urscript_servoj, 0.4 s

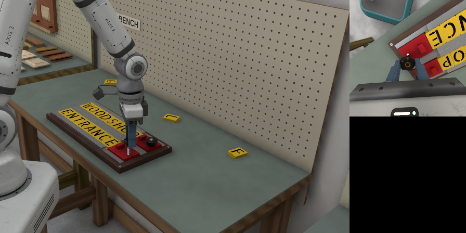R joints 51 15 134 0 31 -162, 291 -283 78, 1 -1 -100, 93 36 0, 34. Torso joints 499. Base. Camera -721 -470 651, 90 6 -43, 9 -99 6
servoj([0.8884, 0.2557, 2.3363, 0.0020, 0.5397, -2.8242])
rq_move(177)
set_torso([0.499])
set_base([0.000, 0.000, 0.0000])

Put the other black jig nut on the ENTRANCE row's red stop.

servoj([0.8829, 0.2556, 2.3476, -0.0062, 0.5342, -2.8489])
rq_move(192)
